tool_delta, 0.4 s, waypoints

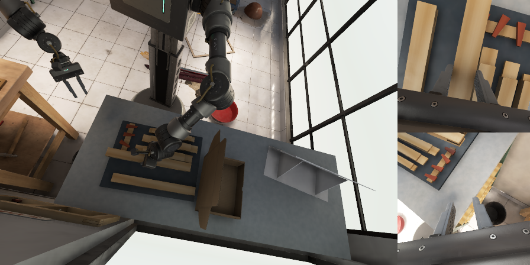R -374 778 481, 37 76 -53, -82 0 -57, 33. L -70 875 223, -37 93 5, 15 0 99, 40. Base. Camera 1803, 20 90 39, 98 -21 0

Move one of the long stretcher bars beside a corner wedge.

R500500500 L591643532500500500461 B500500500
